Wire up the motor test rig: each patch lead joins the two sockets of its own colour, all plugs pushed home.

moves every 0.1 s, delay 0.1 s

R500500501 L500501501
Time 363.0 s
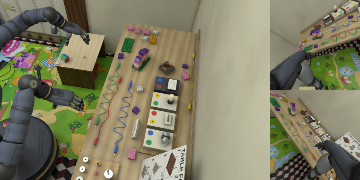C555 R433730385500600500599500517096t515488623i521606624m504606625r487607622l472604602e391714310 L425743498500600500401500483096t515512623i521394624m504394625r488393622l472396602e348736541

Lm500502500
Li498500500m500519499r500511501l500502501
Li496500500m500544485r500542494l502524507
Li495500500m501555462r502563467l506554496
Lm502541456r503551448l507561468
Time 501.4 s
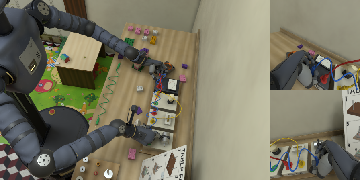C555 R529762373535574557583504444012t518528607i517566608m507543573r490540566l478539557e427708317 L545762452542563435416500446012t517472607i518434608m506457574r490460564l478460558e442737523

R493492497 L496492508
R490487495l501500501 L494487511
R488483493 L492484514l501500501
R486481493 L491482516
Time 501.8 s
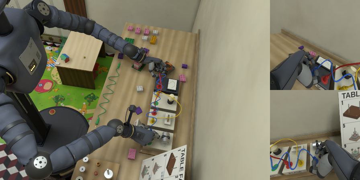C555 R526758371535574557583504444011t518528606i518566608m507543574r490540566l478539559e425706314 L544758454542563435416500446011t518472607i517434608m506457574r490460566l478461559e441735527

R486483494 L492484515
R489486495 L494487512
R494491497 L496492508
hold
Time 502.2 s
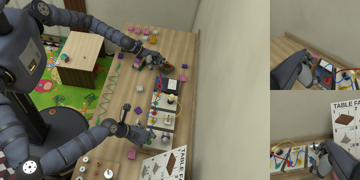C555 R520750367535574557583504444011t518528606i518566608m507543574r490540566l479539559e420701309 L540749460542563435416500446011t518472607i517434608m506457574r490460566l479461560e438731534

hold
hold
hold
hold
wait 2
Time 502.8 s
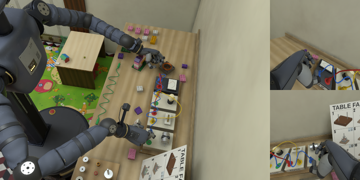C555 R520749367535574557583504444011t518528606i518566608m507543574r490540566l479539559e419701309 L540749460542563435416500446011t518472607i517434608m506457574r490460566l479461560e438731534

R492504505496499502500t500499500i500501500 L492498506503502502500t500501500i500499500e504492503
R484506509493498504500 L483496510508505504500
R479506513490496506500e496490495 L476494514512507506500
R476507514488495508500 L473497515514509507500
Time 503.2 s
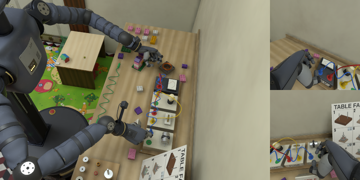C555 R514751369530580551584503446012t517528606i518567608m507544574r490540566l479539559e420699308 L533748463534572439413501451012t518472607i518433608m506457574r490460566l479461560e437725540

R476507515487495508500 L473498515515509507500
R477508514487496508500 L474499514515509507500
R479508513487496508500 L474500514516510507500
R479507512487495508500 L475500513516510506500
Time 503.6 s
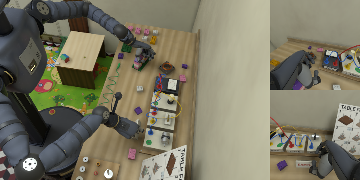C555 R505754373519590538587503450013t517528606i518567608m507544574r490540566l479539559e422697309 L522747468521585451408501462013t518472607i517433608m506457574r490460566l479461560e436719545

R479508512486495508500 L476501512516509505500
R480507512486496507500e505492502 L476501513516509505500
R480507513486496507500 L477501513517509505500
R480507512487496507500 L477501512517509504500
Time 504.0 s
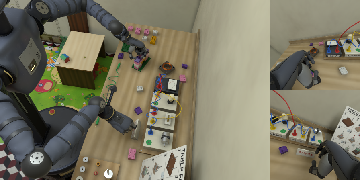C555 R495757377507598517590502456013t517528606i518567608m507544574r490540566l479539559e429694314 L510747474507596474403500477013t518472607i517433608m506457574r490460566l479461560e435712550

R481507512487495507500 L477501512516509503500
R481507512486495507500 L477501512516509502500e507493497
R480506512486496506500 L477501512517509502500
R480507512486496506500 L477502512517509501500
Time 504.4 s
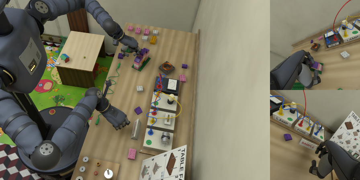C555 R486760381497600498592501462013t517528606i518567608m507544574r490540566l479539559e435694321 L500747480501600498401501490013t518472607i517433608m506457574r490460566l479461560e434708552

R480507512486496506500 L477504512517509501500
R480507513486496506500 L477507512517509501500
R480507513485496505500e511499513 L478512511517509500500
R479508513485496505500e512499516 L480518510516509499500
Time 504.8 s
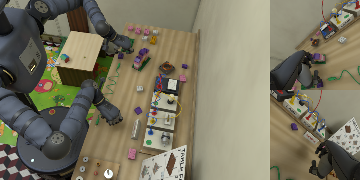C555 R478762384492597479594501467013t517528606i518567608m507544574r490540566l479539559e440694327 L491748484501598520400500502013t518472607i517433608m506457574r490460566l479461560e433707553

R478508513486496505500e511500517 L485523508516509499500
R477509514486496505500e512499520 L489528506517509498500
R477510514485496505500e514495525 L494532503517509497500
R478510513486496504500e513495528 L497533501516509497500
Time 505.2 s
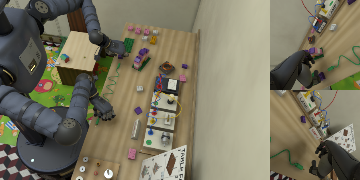C555 R468765388488590458596500472013t517528606i518567608m507544574r490540566l479539559e447695340 L485758487507590543401500515013t518472607i517433608m506457574r490460566l479461560e433710552

R482511511489497503500e510493522 L499530501512507497500
R487512508492498502500e505500514 L499524501509505498500
R494508504495499501500e501501503 L500514501
hold
